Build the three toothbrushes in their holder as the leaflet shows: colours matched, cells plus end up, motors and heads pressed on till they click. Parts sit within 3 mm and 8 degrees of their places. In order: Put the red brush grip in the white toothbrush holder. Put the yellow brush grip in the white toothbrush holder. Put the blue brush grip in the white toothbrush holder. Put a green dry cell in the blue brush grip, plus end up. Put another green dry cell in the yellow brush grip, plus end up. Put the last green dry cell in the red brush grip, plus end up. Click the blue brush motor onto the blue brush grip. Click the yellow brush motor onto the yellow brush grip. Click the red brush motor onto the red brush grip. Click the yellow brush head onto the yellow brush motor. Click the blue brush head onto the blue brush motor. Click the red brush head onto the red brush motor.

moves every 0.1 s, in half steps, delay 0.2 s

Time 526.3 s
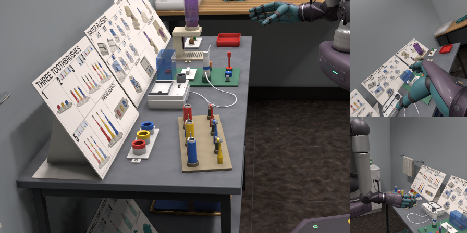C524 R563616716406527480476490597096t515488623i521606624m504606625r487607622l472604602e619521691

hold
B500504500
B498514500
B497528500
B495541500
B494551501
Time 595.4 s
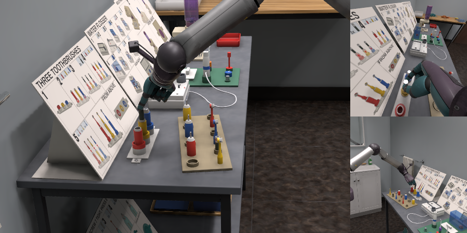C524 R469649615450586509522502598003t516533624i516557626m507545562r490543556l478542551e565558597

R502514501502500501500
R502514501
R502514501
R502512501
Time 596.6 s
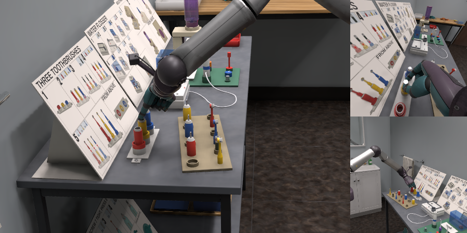C524 R469656615450586511522500598003t516533624i516557626m507545562r490543556l478542551e563562596

hold
hold
Rt500508498i501492498
Rt500502500i500498500
Rt500498500i500501500
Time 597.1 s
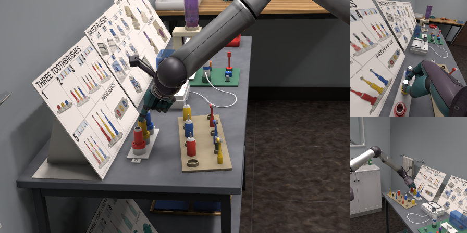C524 R469657615450586511522500598003t516533624i516557626m507545562r490543556l478542551e562563596

Rt501496500i500503500
Rt500493500i499508499m500500501r500499501l500500501
Rt500491500i499511499m500499505r500498504l500498504
Rt499496500i499508499m500499504l500499503
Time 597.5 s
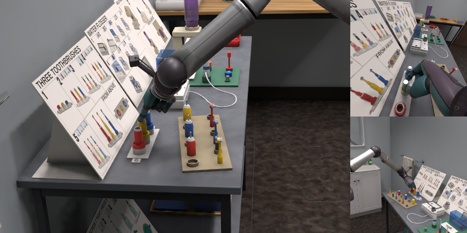C524 R469657615450586511522500598008t516529625i516561626m507545562r490543556l478542551e562563596

Ri500503500m500499507r500498506l501498505
R508498500m500500503r500499504
R525494498500498500500i500499500m500501504l500500503
R549488494m499501503r500500502l500500503
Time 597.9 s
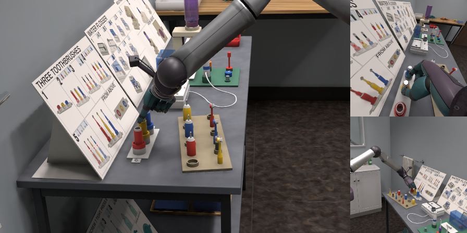C524 R469657615450586511522500598016t515525625i515569625m507544568r490541561l478540555e562563596

R583482485500496500500r500500502l500500502
R609478473500494500500r500500502
R623480458500492500500m500500502r500500502l501500501
R630484448500490500500
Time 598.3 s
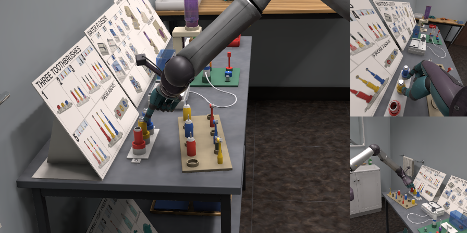C524 R477655613449586510520500598016t515525625i515568625m506545572r490541564l478539559e568554595

R630490439501490498500e559432464
R629498437501490498500m500499501r500500501e556442461
R629506437501492498500
R626512440500492500500m500499501
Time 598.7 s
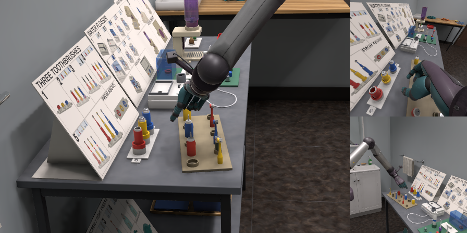C524 R500653603449586507514500599016t515525625i515568625m506544573r490541566l479539559e577542590

R619520451500492500500
R603524461500492500500
R581524476
R556520484501496498500
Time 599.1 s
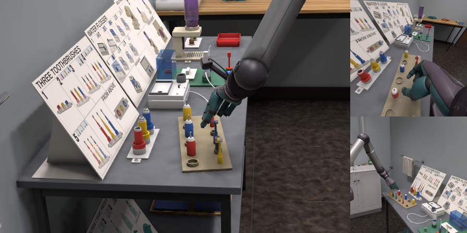C524 R518656595448585505510500600015t515525625i515568625m506543574r490540566l479540559e583537584

R533512494
hold
hold
hold
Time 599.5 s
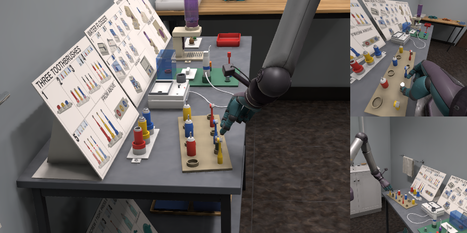C524 R525658592449586504508500600015t515525625i515568625m506543574r490540566l479540559e584537582

hold
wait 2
R491516504498500501500
R482532504t500506500i500496500
R476542506
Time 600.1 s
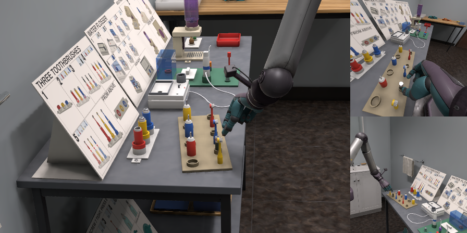C524 R525659592449586504508500600015t515525625i515568625m506543574r490540566l479540559e584537582

R476540504i500496500
R482528504t500505500i500495500
Rt500505500
Rt500505500i500495500
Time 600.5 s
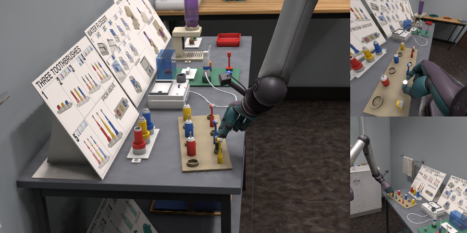C524 R521665593449586504508500600007t515531625i516564625m506543574r490540566l479540559e579542581

Rt500505500i501495500
Rt500502499i500498499
Rt500506498i501494498m500500499r500500499l500500499
Rt500511496i501490496m500500497r500500497l500500497
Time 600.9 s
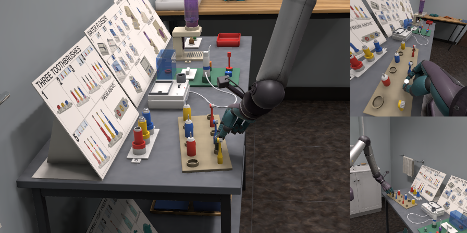C524 R521666593448586504508500600002t515534625i516560626m506543574r490540566l479540559e578543581

Rt501512496i502489496
Rt501512496m500500497r500500497
Rm500500497r500500497l501500498
R501494502m500500497l501501498
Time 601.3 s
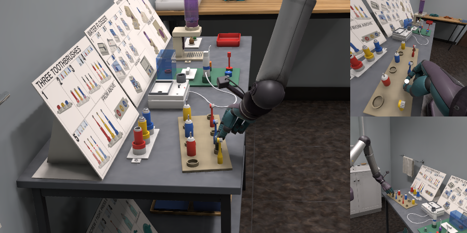C524 R521666593449586504508500600001t515536624i516560625m506544571r490540563l479540556e578543581

R501474502i501489497m500500497r500500497l501501498
R499452504m500500497r500500497l500500498
R481432509500502500500
R456424517500506500500m500500497r500501497l500500498
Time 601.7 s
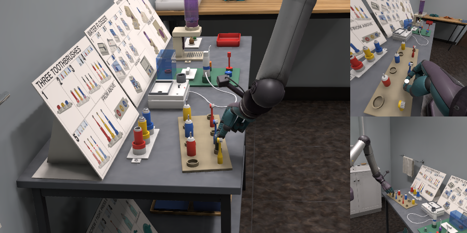C524 R521663593449586504508500600001t515536624i516560625m506544568r491540560l479540554e580541582

R422428527500510500500
R396438532500510500500m500500497l500501498
R378450532500510500500
R369460525499510502500m500501498r499501499
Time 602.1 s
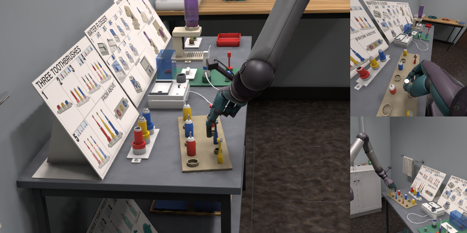C524 R511652596449586506512500599001t515536624i516560626m506544565r491541557l479540552e582537587

R365468518499510502500
R364476511499510502500
R370484505500508500500
R384492500500506500500
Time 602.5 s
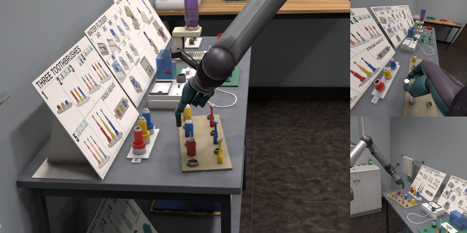C524 R487646599449586509518500598001t515536624i516560626m506545563r490542556l479541551e575545590

R410496497499504502500
R436498498499504502500
R463498498
hold
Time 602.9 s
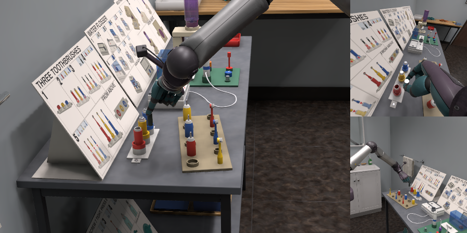C524 R473646599450586510520500598001t515536624i516560626m506545563r490542556l479541551e567555590

hold
Rt502510497i502488496r500501499l500501500
hold
hold
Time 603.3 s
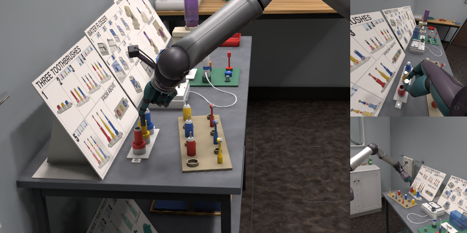C524 R471646599450586511521500598001t515536624i516560626m506545563r490542556l478541551e566558590

hold
R501500504496500501500
R496500507491500502500
R493502511484500504500
R493502512482500504500
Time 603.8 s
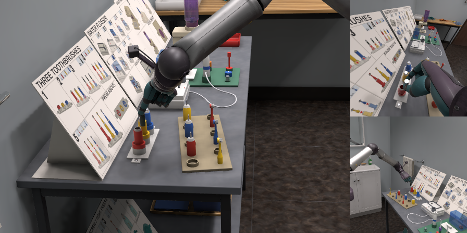C524 R471646599449586509521502598001t515536624i516560625m506545563r490543556l478542551e566557590

R492502514480500505500
R493502512480500505500e502494523
R491500512482500506500
R491500510482500504500
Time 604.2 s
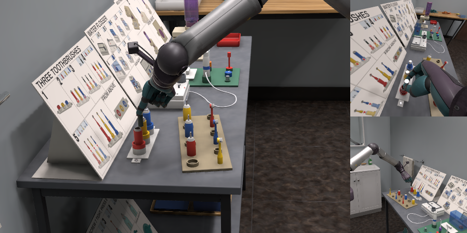C524 R469647601447585501521512597001t515536624i516560625m506545563r490543556l478542551e566556595

R493500511485500502500
R495502509
R499504504
R501506502
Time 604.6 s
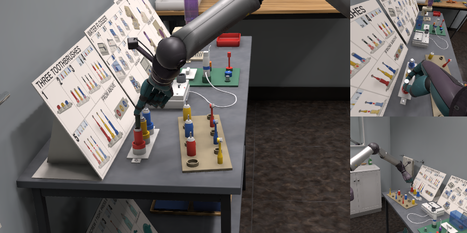C524 R467647602446584494521521596001t515536624i516560625m506545563r490543556l478542551e566556598

hold
R503504505502500501500
R503502503506500500500
R502502499513500497500
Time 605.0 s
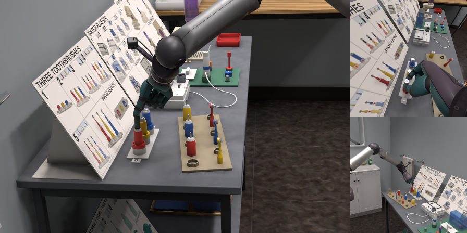C524 R467648602446584493521521595001t515536624i516560625m506545563r490543556l478542551e566556598

R500502494522500495500
R499502487526500495500
R500504485528500495500
R499504487522500495500
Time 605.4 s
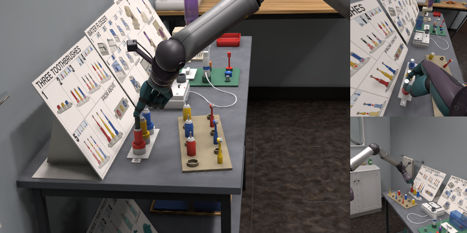C524 R467648602447585499521514597001t515536624i516560625m506545563r490543556l478542551e565559594

R500508492515500498500
R501510496509500498500
R501512498
R502512499
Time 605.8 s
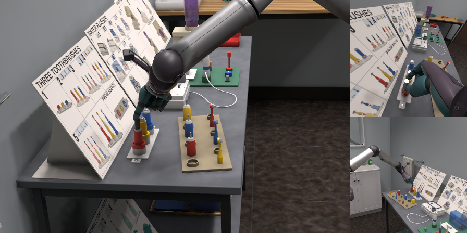C524 R467649600449586509521502598001t515536624i516560625m506545563r490543556l478542551e563563589

R502512501
R502512501
R501514502
R501514502
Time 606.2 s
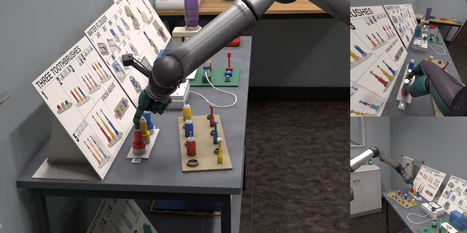C524 R467652600450586510521501598001t515536624i516560625m506545563r490543556l478542551e562564589

R501514502
R502514501
R502512501
R502512501
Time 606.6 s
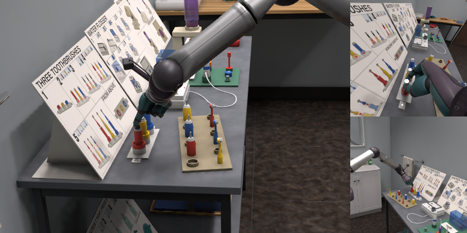C524 R467654600450586510521501598001t515536624i516560625m506545563r490543556l478542551e562566589

R502512501
hold
hold
hold
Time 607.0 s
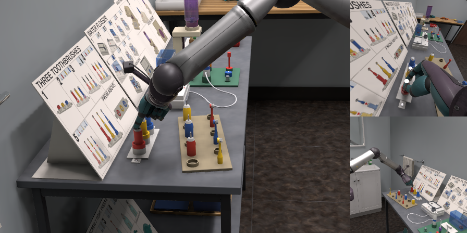C524 R467656600450586510521501598001t515536624i516560625m506545563r490543556l478542551e561567588

hold
Rt501507498i501492497
Rt500502499i500498499
Rt500499500i500501500
Rt500497500i500504500
